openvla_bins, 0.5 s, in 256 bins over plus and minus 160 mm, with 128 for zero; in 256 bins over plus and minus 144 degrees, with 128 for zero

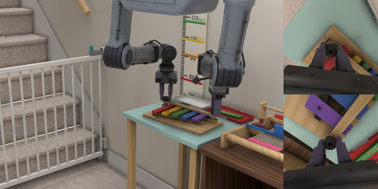R 307 71 1648, 0 95 30, -5 -30 95, 28. L 111 13 1817, -1 95 30, 98 7 -20, 27. Base. Camera 622, 1 -95 -30

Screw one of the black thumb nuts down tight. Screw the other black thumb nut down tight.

128 128 128 128 128 128 214 128 128 128 128 128 128 183 128 128 128
